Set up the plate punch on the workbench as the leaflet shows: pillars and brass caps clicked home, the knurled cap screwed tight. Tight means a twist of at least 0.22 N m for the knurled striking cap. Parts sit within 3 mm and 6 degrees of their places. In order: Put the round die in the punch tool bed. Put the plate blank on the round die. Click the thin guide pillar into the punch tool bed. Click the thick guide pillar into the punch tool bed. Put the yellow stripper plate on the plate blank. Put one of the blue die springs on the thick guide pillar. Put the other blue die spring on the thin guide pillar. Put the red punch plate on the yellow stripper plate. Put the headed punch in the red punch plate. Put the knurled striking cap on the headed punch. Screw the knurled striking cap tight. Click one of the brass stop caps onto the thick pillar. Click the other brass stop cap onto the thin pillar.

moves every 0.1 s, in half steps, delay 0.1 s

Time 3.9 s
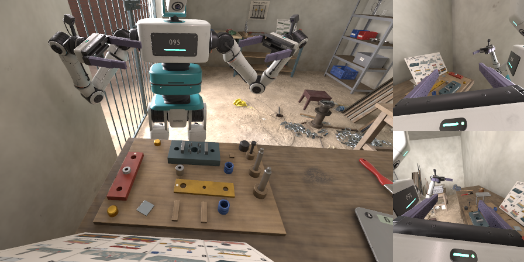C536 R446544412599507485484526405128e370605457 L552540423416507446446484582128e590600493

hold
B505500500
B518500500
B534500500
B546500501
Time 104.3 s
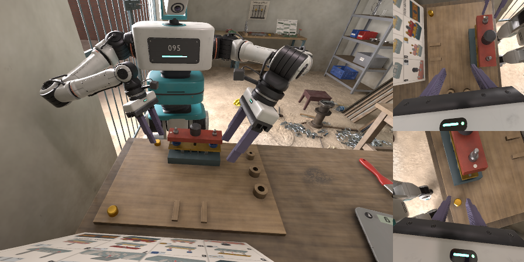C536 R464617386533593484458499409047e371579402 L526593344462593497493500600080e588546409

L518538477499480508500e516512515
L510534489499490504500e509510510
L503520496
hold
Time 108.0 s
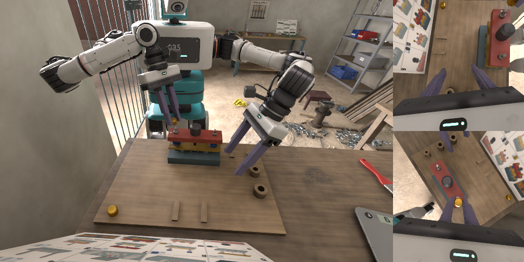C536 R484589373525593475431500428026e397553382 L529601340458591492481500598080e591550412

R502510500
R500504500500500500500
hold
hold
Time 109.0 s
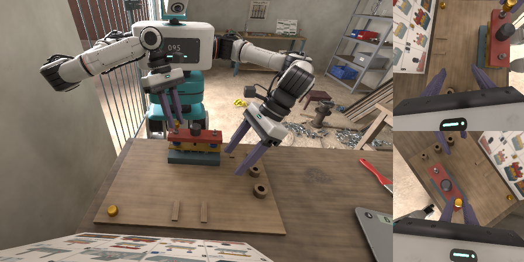C536 R485591372525593474429499429026e398553382 L529601340458591492481500598080e591550412

R500520502
R500520500
R500520500
R500516500
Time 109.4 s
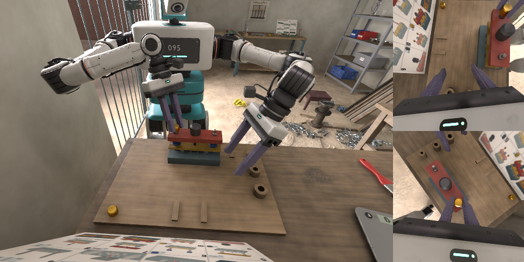C536 R485595372525593473429499430026e397555382 L529600340458591492481500598080e591550412

R500520500
hold
hold
R500514502
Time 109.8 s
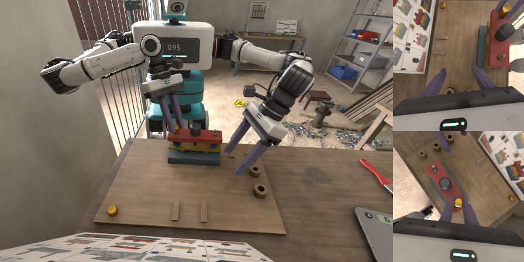C536 R485595372526592472429499430026e397556382 L529600340458591492481500598080e591550412

R500506502
R500500502 L500500498
R500494502
hold
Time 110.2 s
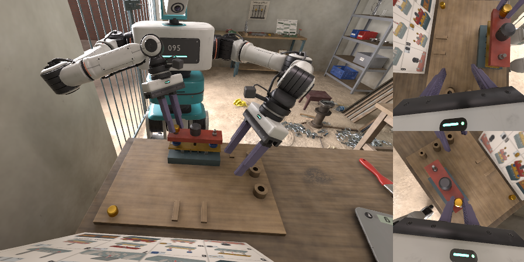C536 R485595372526593473429499430026e397556382 L529601340458591492481500598080e591550412

hold
R500500502
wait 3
R500500500
hold
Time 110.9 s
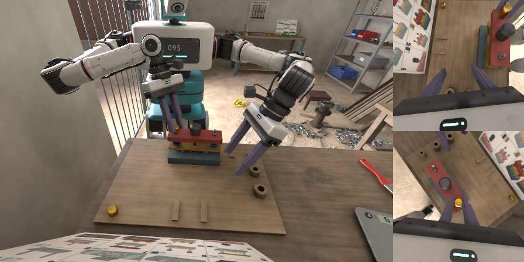C536 R485595372525593473429499429026e397556382 L529600340458591492481500598080e591550412

hold
hold
R500500500500500500515
hold
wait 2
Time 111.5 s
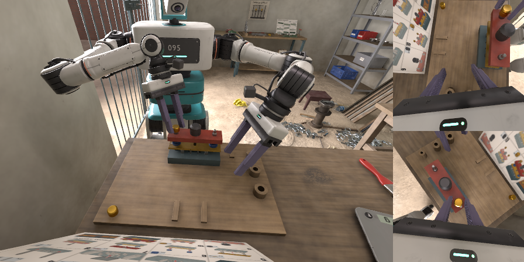C536 R485595372525593473429499429041e397556382 L529600340458591492481500598080e591550412

R500496500
R500484500
R496472497
R489460484500506500500
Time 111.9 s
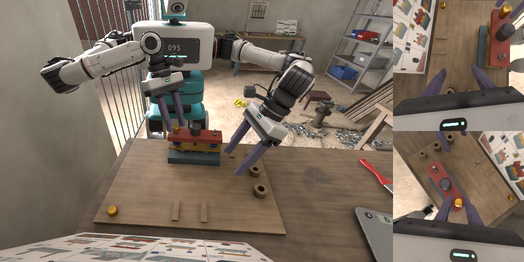C536 R485593372525593473429499429041e397555382 L529600340458591492481500598080e591550412

R479462466498512498506
R465490443498518498500
R453522427496524497500
R448536420496526497500
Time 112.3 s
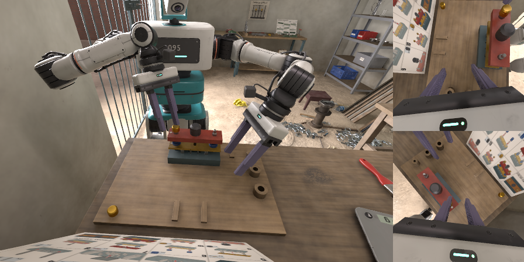C536 R479588362524592470422499437041e394552382 L529600340458591492481500598080e591550412

R447536420496526497500
R447536420494526497500
R448536420494526497500
R448536420494526499500
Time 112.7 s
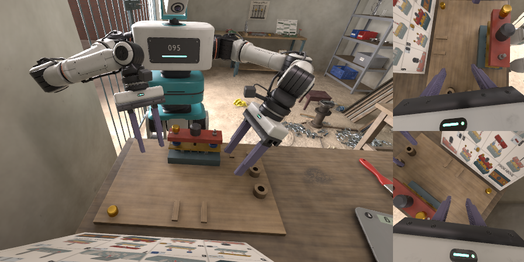C536 R468596345519591463411500454047e386557386 L529600340458591492481500598080e591550412

R448534420494526499500
R447534420494528499500
R447536420494528499500
R448536420494526499500
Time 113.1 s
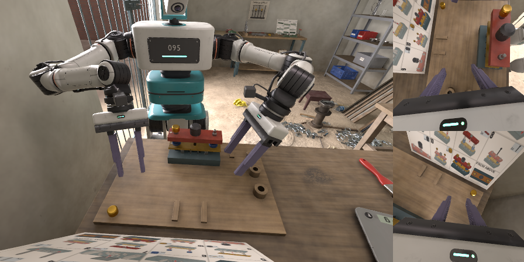C536 R456604327511589457404499473047e382560388 L529600340458591492481500598080e591550412

R452534425494524499500
R461538441494520499500
R473540457496514499500
R486532477
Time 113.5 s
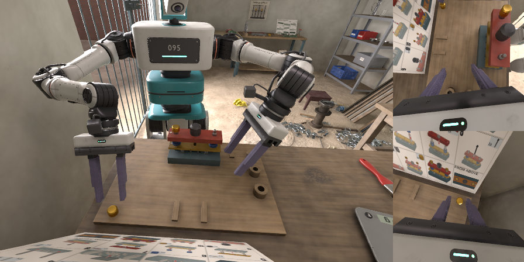C536 R446612313505588453401500489047e383563389 L529600340458591492481500598080e591550412

R497522493498502500500
R500510500
hold
hold
